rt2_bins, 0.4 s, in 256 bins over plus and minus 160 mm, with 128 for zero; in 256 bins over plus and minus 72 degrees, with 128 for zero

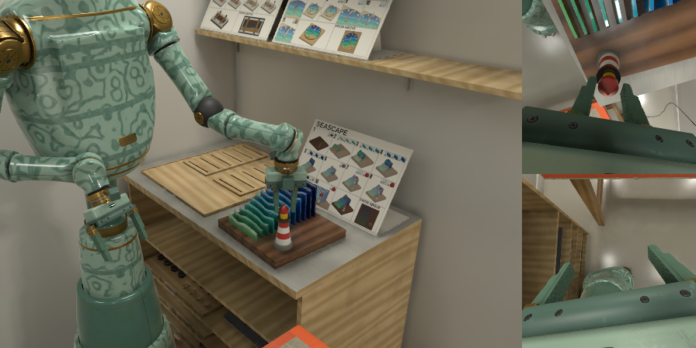R 249 -142 1034, 49 -1 -87, -1 -100 0, 110. L 497 234 1044, 0 -1 -100, 77 64 -1, 37. Base. Camera 1094 -833 1707, -49 77 -41, 84 54 1

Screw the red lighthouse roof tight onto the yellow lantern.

0 128 128 128 128 128 128 0 128 128 128 128 128 129 169 128 128 128
